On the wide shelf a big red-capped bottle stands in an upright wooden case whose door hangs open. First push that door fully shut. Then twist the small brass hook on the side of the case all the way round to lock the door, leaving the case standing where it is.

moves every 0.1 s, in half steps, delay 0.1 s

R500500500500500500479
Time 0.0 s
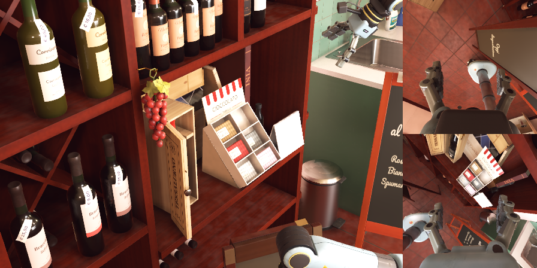C531 R595636594444579527492463592104e700591612 L541728425500600500494500600104e616697429

R492516502492500502500
R476540504477498507500
R457564504464498508500
R446574504460500508500 L500498504
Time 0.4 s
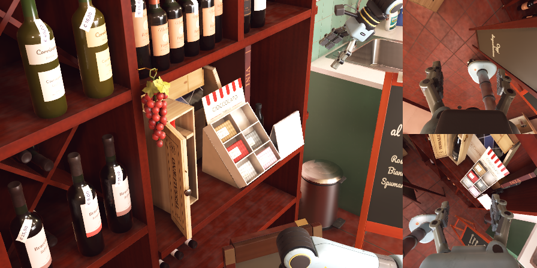C531 R591643594441579515492476597083e692607626 L541728425500600500494500600104e616697429

R446568499466502505500
R455554493473502505500
R462542493479504503500
R459542493479504503500e427640515
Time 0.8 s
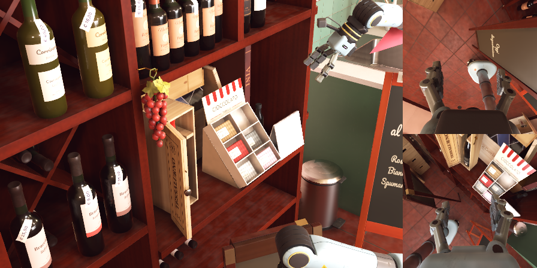C531 R581655594438579499493496600083e677637638 L541728425500600500494500600104e616697429

R444554491473508505500e416650499
R426566482466510505500e406666481
R416568476466512502500
R414562472466514502500
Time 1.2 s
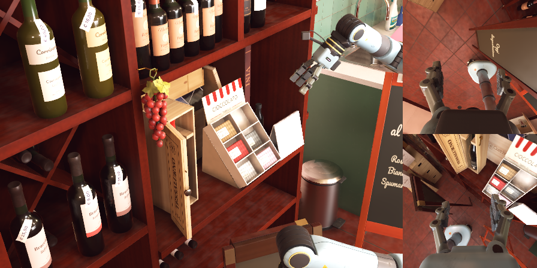C531 R567667591436576486499518598083e659668634 L540728425500600500494500600104e616697429

R410554467468518499500
R405548464470522495500
R399540458470526491500
R397534454474528489500
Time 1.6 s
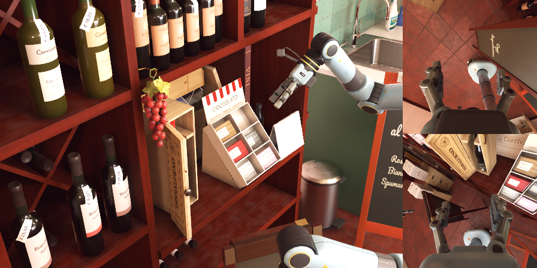C531 R548677584436574478514539591083e636693613 L541728425500600500495500600104e616697429

R397526454476528490500
R397520454478530491500
R397514454478532491500
R397506454478532491500
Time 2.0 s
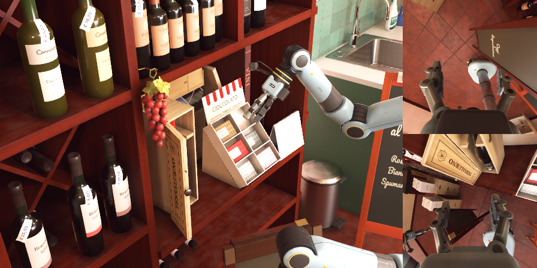C531 R527683574438575477534552578083e617696588 L541728425500600500494500600104e616697429

R394498455476530492500
R395492457477532495500
R398488460478532498500
R407484463478530501500
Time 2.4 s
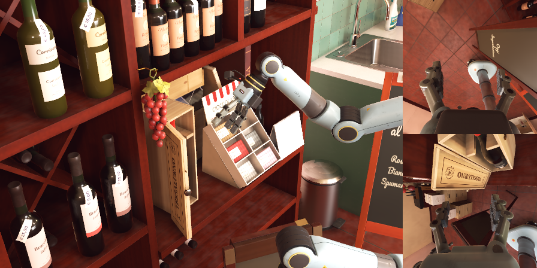C531 R506682565438575478552561560083e605685572 L540728425500600500494500600104e616697429

R439486476485520502500
hold
R497496505
hold
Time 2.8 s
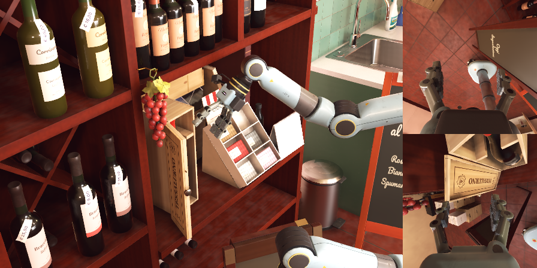C531 R498681561436574478557565551083e602680568 L541728425500600500495500600104e616697429

hold
hold
hold
hold
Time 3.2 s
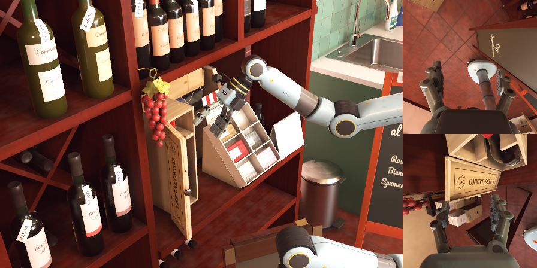C531 R497681561436573478557565551083e602680568 L540728425500600500494500600104e616697429

hold
hold
hold
hold
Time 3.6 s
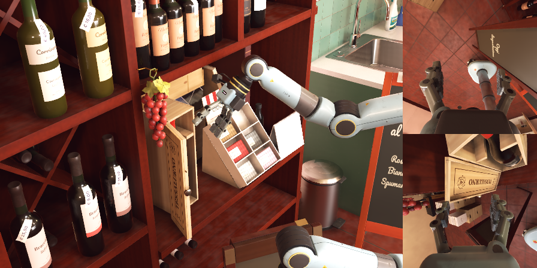C531 R497681562436573478557565551083e602680568 L540728425500600500494500600104e616697429

hold
hold
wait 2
R475496487489510503500
R448496474476520504500
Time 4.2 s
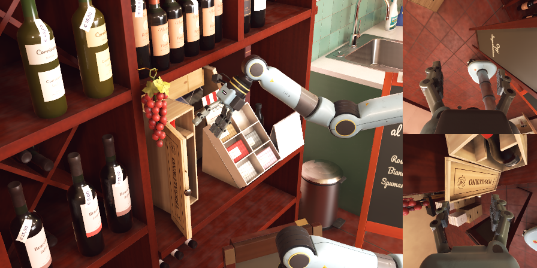C531 R496681561435573478557566548083e602679567 L541728425500600500495500600104e616697429

R432502462470524502500
R435514461471524501500
R445530463476520497500
R461546468481516493500
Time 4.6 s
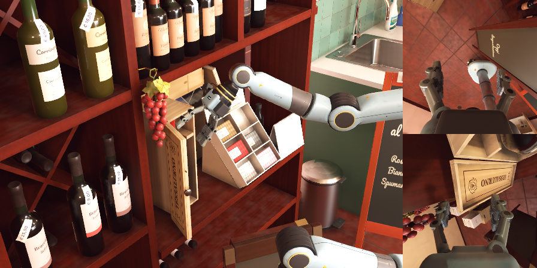C531 R483684554431568475563573526083e598668562 L540729425500600500494500600104e616697429

R485560467491504487500
R509566470502494485500
R537546497511486483500
R560530528514482481494
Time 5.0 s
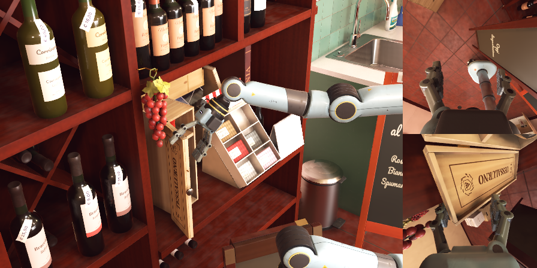C531 R483692549438573473569568526084e597663560 L541728425500600500495500600104e616697429

R568524557518480483500
R565522569522480488476
R556522576527484495500
R544524580528488501470
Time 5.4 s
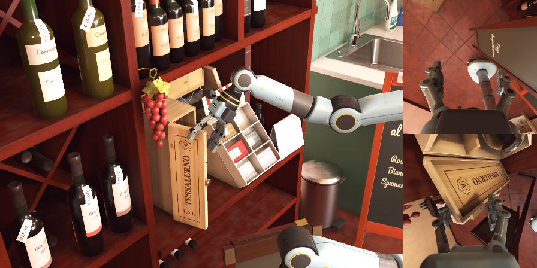C531 R496691561443579476566561544063e601677567 L541728425500600500494500600104e616697429

R529532589526494504500
R515538597522498507490
R500546594520498510490
R486548590517500511480
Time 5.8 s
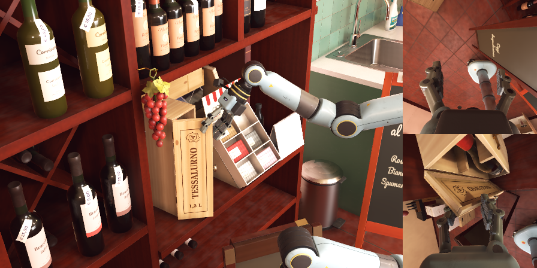C531 R500695578438578487559556558052e606685575 L541728425500600500495500600104e616697429

R477518571516498512500 L499498502
R478508550517494511500
R478504531518490509500 L503498495
R479504522515490507500
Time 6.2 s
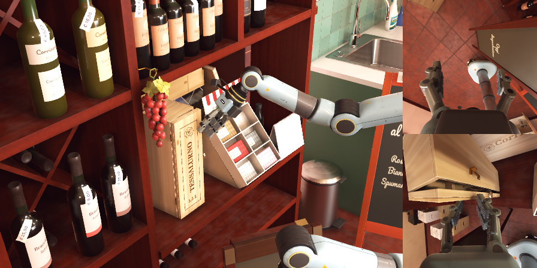C531 R495699589433574493552554566031e607684579 L541728425500600500494500600104e616697429

R487502513510492504500
R496500507 L502500501
hold
hold
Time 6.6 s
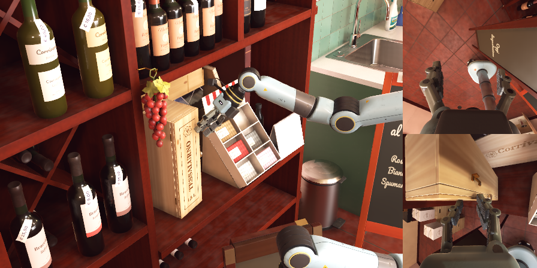C531 R494699590432573493548552571031e606682579 L541728425500600500494500600104e616697429

hold
R511494502510490504500
R527490503519478507500
R535488527522476509500
R531486555521482511500
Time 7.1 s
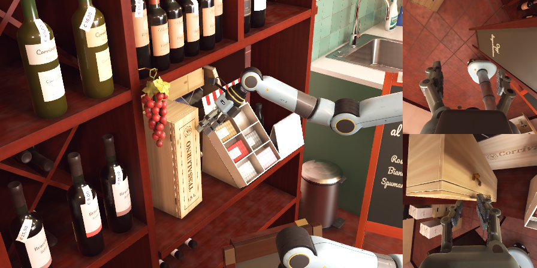C531 R495698591431572493542548577031e608686581 L540729425500600500495500600104e616697429

R499484577518494516500
R462486580513506517500
R432490566508514517500
R424496549505516515500
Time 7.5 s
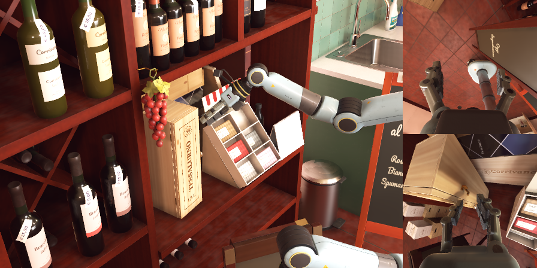C531 R494696606424564499534542585031e609683587 L541728425500600500494500600104e616698429

R440512524506512509500
R467524503506504501500
R499520487503498492500
R520506479500494488500
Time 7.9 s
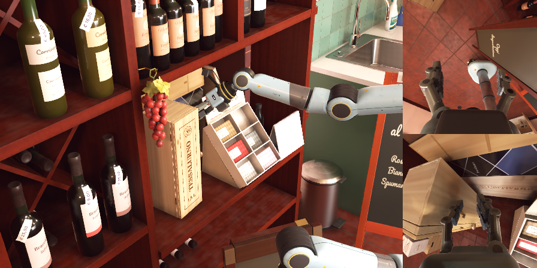C531 R484699610421561505536540584031e604672583 L541729425500600500494500600104e616697429

R530494474499492487500
R536496473499492487500
R536502473499494487500
R532510475500496488500
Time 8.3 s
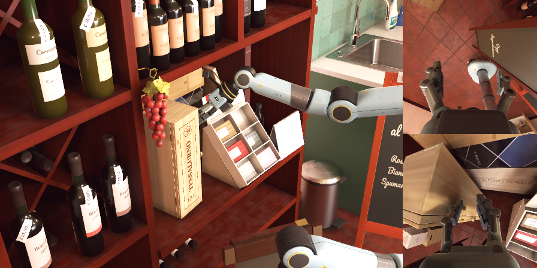C531 R489698606427568501536537586031e606678583 L541728425500600500495500600104e616697429

R524520480501496491500
R520526484500496493500
R512534489500498493500
R506536494
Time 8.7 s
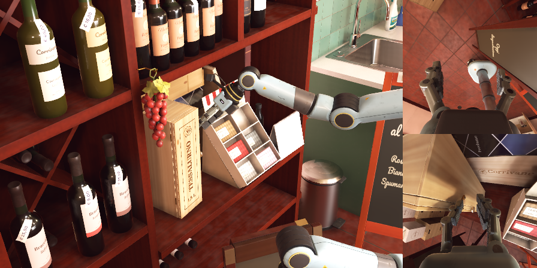C531 R493701603430571500536535586031e608682583 L541728425500600500494500600104e616697429

R502530497
hold
hold
hold
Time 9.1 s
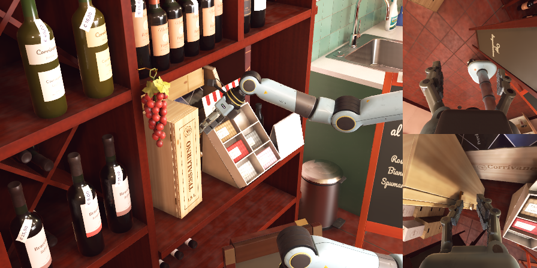C531 R495705602431572500536535586031e608684583 L541728425500600500494500600104e616697429

R509488496
R524464492504500498510
R543454484507498497500
R556454483507496497531
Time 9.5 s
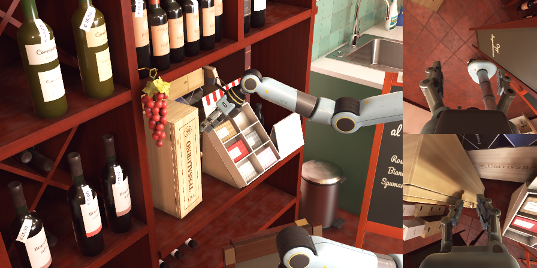C531 R497701601432573501537533587035e610687584 L540729425500600500494500600104e616697429

R559462481506494494500
R557468481507494493540
R552474478505492492540
R549478479505490492536
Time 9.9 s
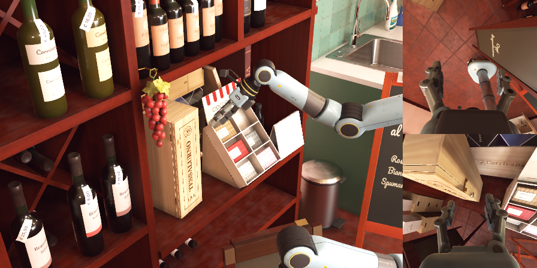C531 R509694597434575502535528590074e614693586 L541728425500600500495500600104e616697429

R545480481504490493500
R541484483504492493500
R525490490
hold
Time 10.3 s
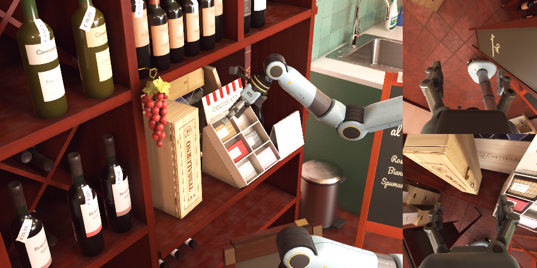C531 R518691593438578501531523592104e616695588 L541728425500600500495500600104e616697429

hold
hold
R502498501
hold
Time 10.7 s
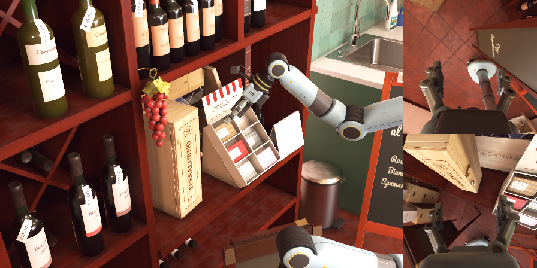C531 R518690593438578501530523592104e616694588 L541728425500600500494500600104e616697429

hold
R502496501
hold
hold
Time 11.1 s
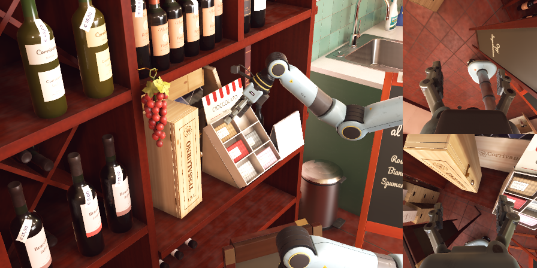C531 R518690593438578501530523592104e616694588 L541728425500600500494500600104e616697429

hold
hold
hold
hold
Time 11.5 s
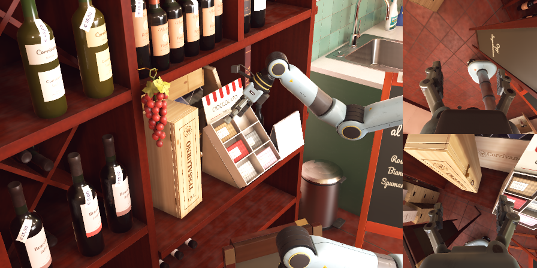C531 R518690593438578501530523592104e616694588 L541728425500600500494500600104e616697429

hold
hold
hold
hold
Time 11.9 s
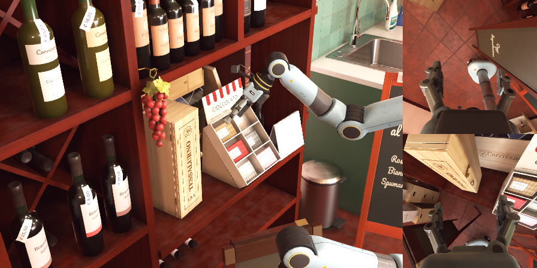C531 R518690593438578501530523592104e616694588 L541728425500600500494500600104e616697429

done
